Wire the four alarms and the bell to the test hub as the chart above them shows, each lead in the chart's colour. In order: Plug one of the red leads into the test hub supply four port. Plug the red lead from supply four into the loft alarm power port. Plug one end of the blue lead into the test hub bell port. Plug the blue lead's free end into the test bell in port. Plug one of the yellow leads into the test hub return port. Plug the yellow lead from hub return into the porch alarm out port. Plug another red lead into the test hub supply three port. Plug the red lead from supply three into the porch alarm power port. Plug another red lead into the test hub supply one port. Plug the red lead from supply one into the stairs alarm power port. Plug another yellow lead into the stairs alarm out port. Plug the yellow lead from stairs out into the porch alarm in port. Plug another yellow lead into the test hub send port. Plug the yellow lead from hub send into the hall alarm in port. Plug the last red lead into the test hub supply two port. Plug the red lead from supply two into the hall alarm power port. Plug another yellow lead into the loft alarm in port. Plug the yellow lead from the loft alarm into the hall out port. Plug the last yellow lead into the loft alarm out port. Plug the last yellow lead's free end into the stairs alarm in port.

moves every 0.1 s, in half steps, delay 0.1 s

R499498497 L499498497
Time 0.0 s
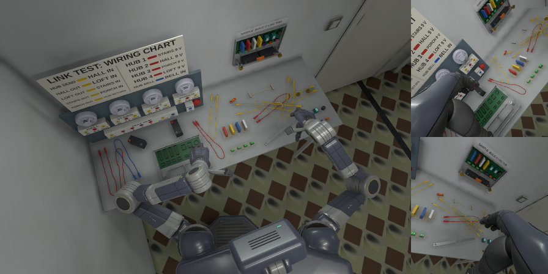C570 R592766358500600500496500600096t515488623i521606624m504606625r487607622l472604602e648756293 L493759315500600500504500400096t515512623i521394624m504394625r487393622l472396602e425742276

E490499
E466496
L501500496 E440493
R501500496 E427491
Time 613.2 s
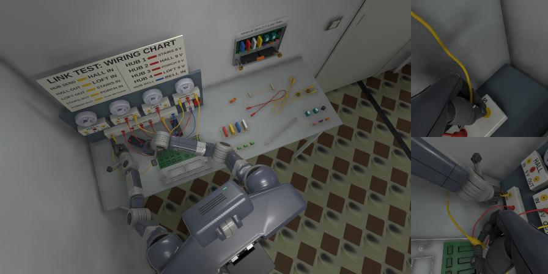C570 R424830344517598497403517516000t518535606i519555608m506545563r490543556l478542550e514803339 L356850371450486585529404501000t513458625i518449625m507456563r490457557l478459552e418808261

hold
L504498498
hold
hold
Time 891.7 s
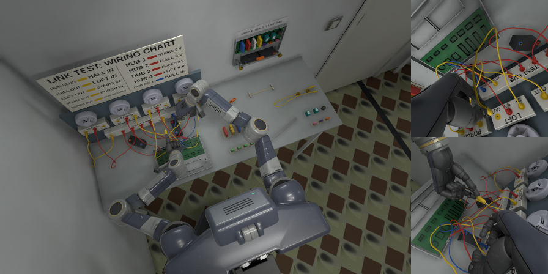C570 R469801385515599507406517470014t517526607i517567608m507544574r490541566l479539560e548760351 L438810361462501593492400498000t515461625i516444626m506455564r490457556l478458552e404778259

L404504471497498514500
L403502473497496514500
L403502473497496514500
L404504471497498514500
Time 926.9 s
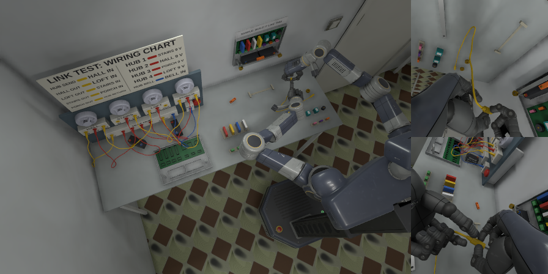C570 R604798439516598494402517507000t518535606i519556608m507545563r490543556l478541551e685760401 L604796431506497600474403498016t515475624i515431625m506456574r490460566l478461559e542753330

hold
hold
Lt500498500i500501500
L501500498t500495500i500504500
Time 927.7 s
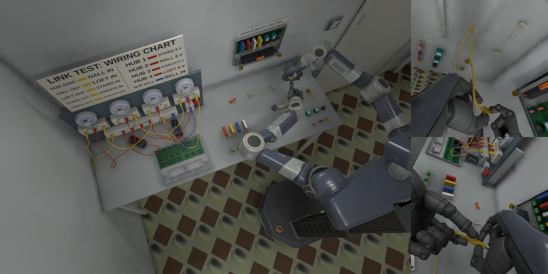C570 R604798439516598494402517507000t518535606i519555608m507545563r490543556l478541551e685760401 L604796431506497600474403498009t515470624i515435625m506456574r490460566l478461559e542754330

Lt500496500i501504500
L501498498t500496500i501504500
Lt500496500i501504500
Lt500496500i500504500
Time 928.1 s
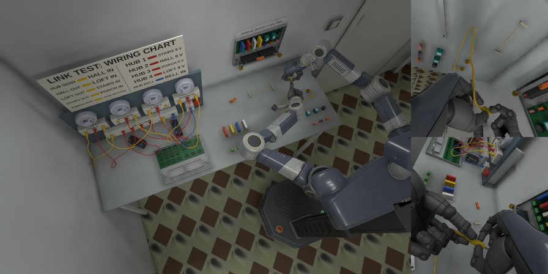C570 R604798439516598494402517507000t518535606i519555608m507545563r490543556l478541551e685760401 L604796431506497600474403498002t515465624i516440625m506456574r490460566l478461559e542753330

Lt500496500i500504500
Li500505500
Lt500501500i501505500
Lt500495498i501505498m500500499
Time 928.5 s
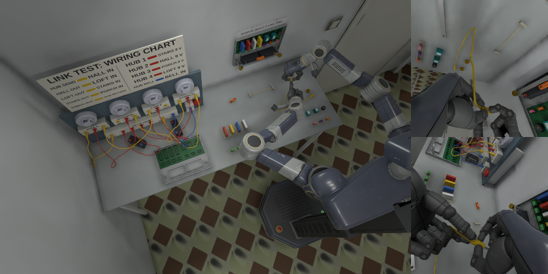C570 R604798439516598494402517507000t518535606i519555608m507545563r490543556l478541551e685760401 L604796431506497600474403498000t515463625i516443626m506456574r490460566l478461559e542753330

Lt501489497i502509497m500500497r500500497l501500498
Li501508497
Lm500500497l501500497
Lm500500497r500500497
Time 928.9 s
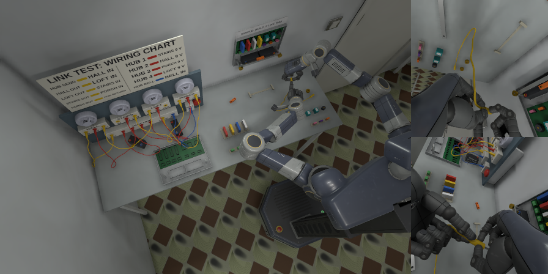C570 R604798439516598494402517507000t518535606i519555608m507545563r490543556l478541551e685760401 L604796431506497600474403498000t515462625i516444626m506456572r490460564l479461557e542753330

Lt501492498i501507498m500500497l500500498
Lt501494498i501505498m500500497r500500497l500500498
Lm500500497r499499498l500499498
Lm500500499
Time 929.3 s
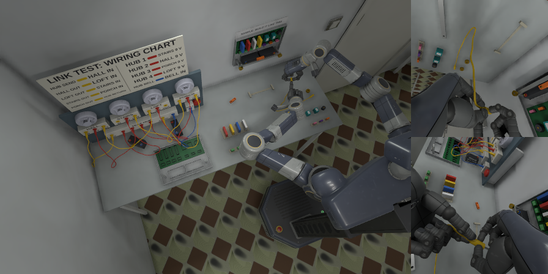C570 R604798439516598494402517507000t518535606i519555608m507545563r490543556l478541551e685760401 L604796431506497600474403498000t515462625i516444626m506456569r491460561l479460555e542753330

hold
Rt500508497i501490493
Rt500502499i500497498
Rt500499500i500501500
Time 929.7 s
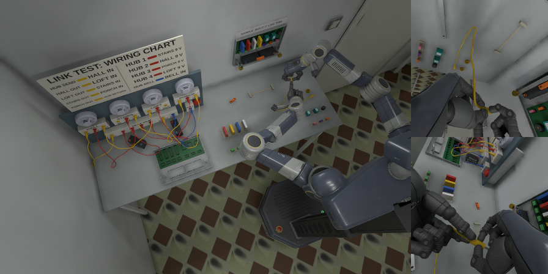C570 R604798439516598494402517507000t518535606i520555608m507545563r490543556l478541551e685760401 L604796431506497600474403498000t515462625i516444625m506456568r490459560l479459554e542753330

Rt500497500i499502500
Rt500496502i500503500
Rt500495501i500505499m500500501
Rt499492500i499510500m500499505r500500503l501498503
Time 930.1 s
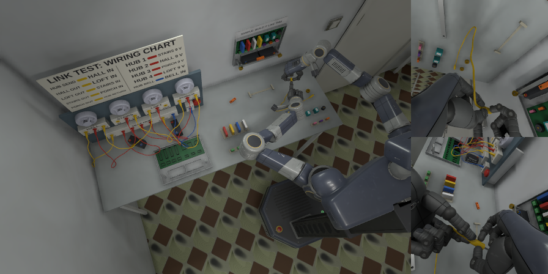C570 R604798439516598494402517507005t518531607i519558608m507545563r490543556l478541551e685760401 L604796431506497600474403498000t515462625i516444625m506456568r490459560l479459554e542753330

Rt499494499m500498507r500498506l500498505
Rt500498499m500499507r500496505
Rt500502500m500500506r500498505
Rt500502500r500501503l501500502
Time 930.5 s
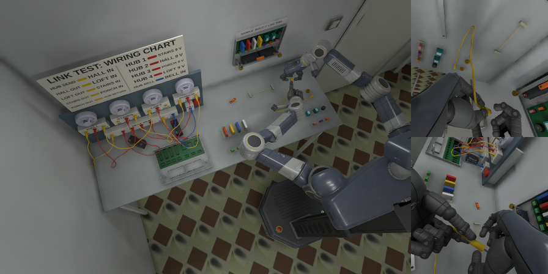C570 R604798439516598494402517507015t517525607i518567608m507543570r490541561l478539555e685760401 L604796431506497600474403498000t515462625i516444625m506456568r490459560l479459554e542753330

R504494501r500501503l501500502
R503486508r500500502
R504470519m499500501l500500502
R507462526500502500500r500499501
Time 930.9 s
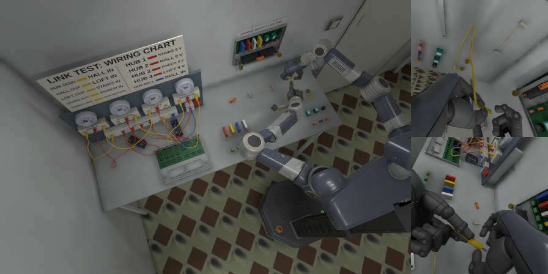C570 R605796441517598494402517507014t517527607i518567608m507543573r490541565l479539558e683757400 L604796431506497600474403498000t515462625i516444625m506456568r490459560l479459554e542753330

R520474527502512501500
R533494526504522501500r500500501e532498510
R555528523504536501500e573520517
R568558518506546502500e597544516
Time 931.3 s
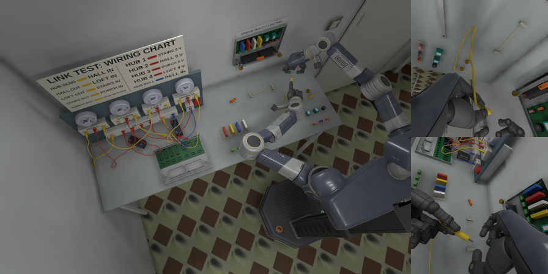C570 R608791446516599494403516516014t517527607i518567608m506543574r490540566l478539559e685755401 L604796431506497600474403498000t515462625i516444625m506456568r490459560l479459554e542753330

R576572514507550503500
R575572512507552505500
R572572508505552504500
R570574508505552504500
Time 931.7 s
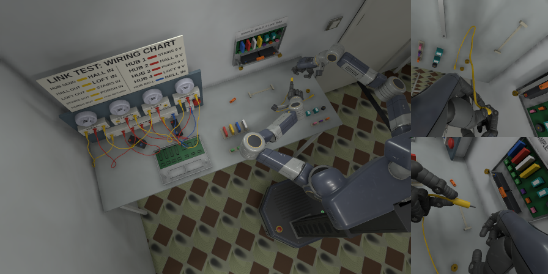C570 R626808451510599493418512556014t517527607i518567608m506543574r490540566l478539559e712768402 L605796431506497600474403499000t515462625i516444625m506456568r490459560l479459554e542753330

R571574510506552502500
R572574513506552502500e553536480
R572574513507552503500e545536479
R573574511507552503500e537542476
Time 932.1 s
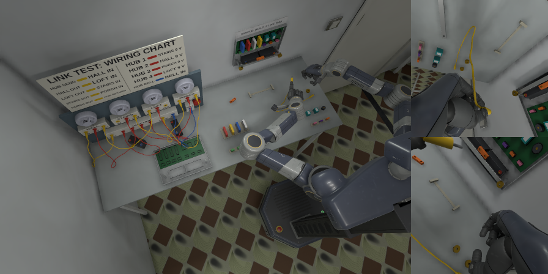C570 R641825454505600495446507584014t517527607i518567608m506543574r490540566l478539559e725777397 L604796431506497600474403498000t515462625i516444625m506456568r490459560l479459554e542753330

R573574511505552504500e529544475
R570572512506550502500e521544474
R561574508506546502500e512544475
R549572506506538502500e502540479
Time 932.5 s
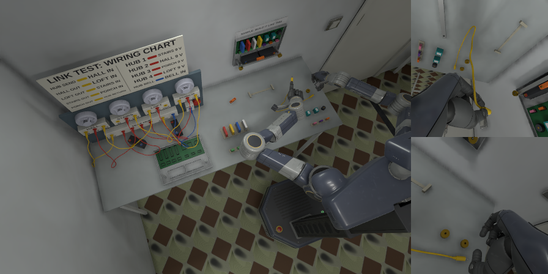C570 R657841457501600498481502598014t517527607i518567608m506543574r490540566l478539559e730787391 L604796431506497600474403498000t515462625i516444625m506456568r490459560l479459554e542753330

R533570504504524501500e493534484
R516562502503510499500
R504544500
R501526498500500500500
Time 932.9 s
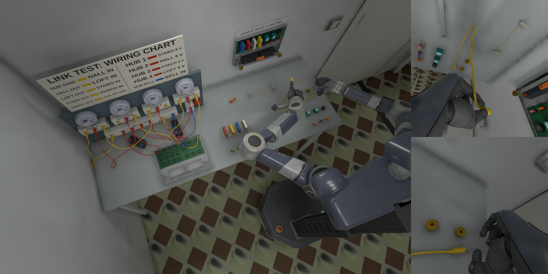C570 R663856458500600500497500600014t517527607i518567608m506543574r490540566l478539559e729793388 L604796431506497600474403499000t515462625i516444625m506456568r490459560l479459554e542753330

R500512496
hold
hold
hold
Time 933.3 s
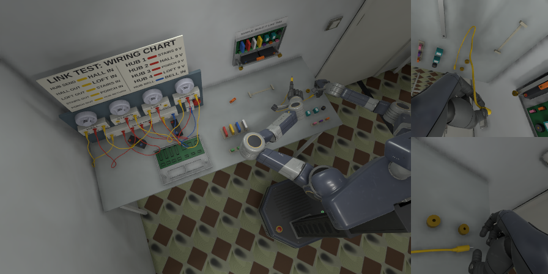C570 R663859458500600500497500600014t517527607i518567608m506543574r490540566l478539559e729794388 L604796431506497600474403498000t515462625i516444625m506456568r490459560l479459554e542753330

hold
hold
R500496500
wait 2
R500500500500502500500
R494504510500512500500
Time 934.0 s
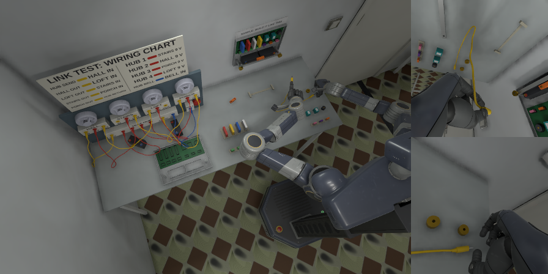C570 R662859458500600500497500600014t517527607i518567608m506543574r490540566l478539559e729794388 L604796431506497600474403498000t515462625i516444625m506456568r490459560l479459554e542753330

R488508521500522500500
R484518524500524500500
R488526521502522501500
R494530510503514499500
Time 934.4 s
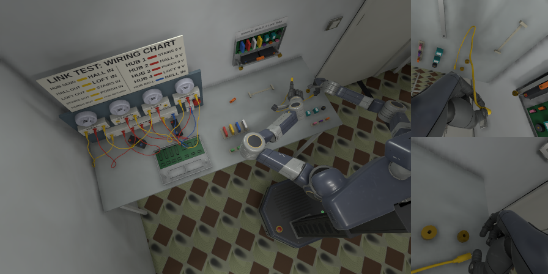C570 R660861462500600499510501600014t517527607i518567608m506543574r490540566l478539559e721794390 L604796431506497600474403498000t515462625i516444625m506456568r490459560l479459554e542753330

R499530502
R501530498
R502528494e489504500
R503516493
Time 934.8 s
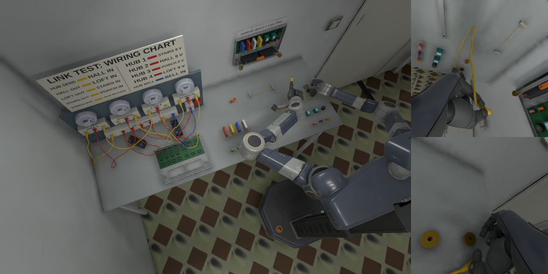C570 R659869464501600500516500599014t517527607i518567608m506543574r490540566l478539559e715797390 L604796431506497600474403498000t515462625i516444625m506456568r490459560l479459554e542753330

R509508488
R514508480
R518508475
R521508474500500500500
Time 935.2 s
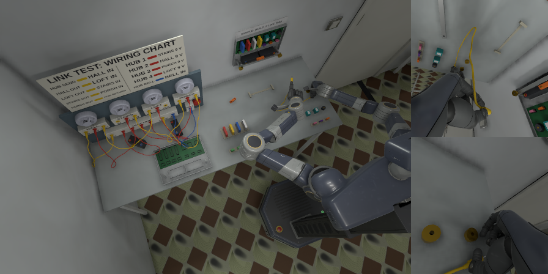C570 R661870462500600500516500599012t518529605i518567608m506543574r490540566l478539559e719798389 L604796431506497600474403498000t515462625i516444625m506456568r490459560l479459554e542753330

R521510474t499497502
R521510474t499496503
R521510474t499496504
R519506477t499495504
